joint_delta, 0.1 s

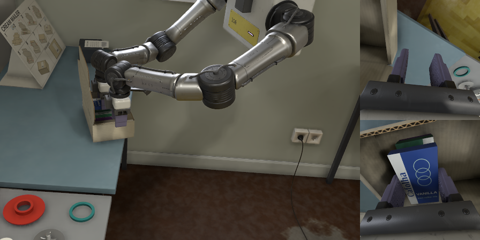R joints 41 6 -34 70 26 -102 34, 592 -109 72, 0 0 -100, 6 100 0, 59. L joints 73 23 -88 74 76 -81 48, 602 115 140, 0 0 -100, 7 100 0, 40. Torso joints 396. Base. Camera 956 1243 965, -38 -73 -57, -91 40 10

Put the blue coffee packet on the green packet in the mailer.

R493497497477494527493513 L500499500499500500499500 B500500500
